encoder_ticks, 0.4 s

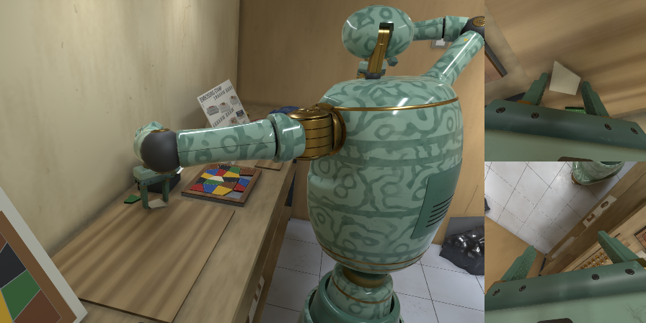R joints 29 134 -3 129 164 -96 55, 307 -362 311, 0 0 -100, 0 100 0, 110. L joints 89 65 -93 91 112 -92 58, 501 412 26, 0 0 -100, -6 100 0, 59. Torso joints 278. Base. Camera -384 827 585, 69 -60 -40, -64 -77 4
2379,3569,2018,3511,3912,959,2669,110,3055,2784,989,3081,3320,1006,2705,59,278,0,0,2048

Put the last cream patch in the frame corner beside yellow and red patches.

2379,3569,2018,3511,3912,959,2669,110,3053,2784,988,3081,3318,1008,2706,49,278,0,0,2048
